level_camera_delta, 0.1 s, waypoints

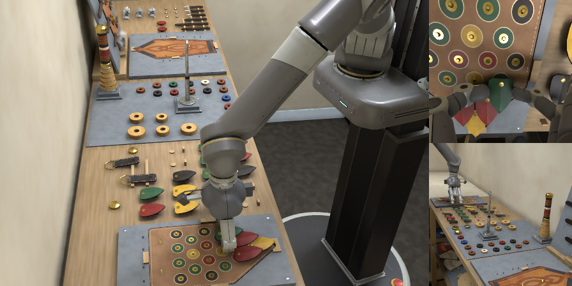R 36 832 784, 4 100 7, -15 -6 99, 34, tips 0 -29 158, 30 117 164, 0 28 160, -30 115 164. Base. Camera 861, 1 59 81, 100 -2 0

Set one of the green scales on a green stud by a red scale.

R500500500500500500505t500497500i500499500m500503500r500500500 B500500499
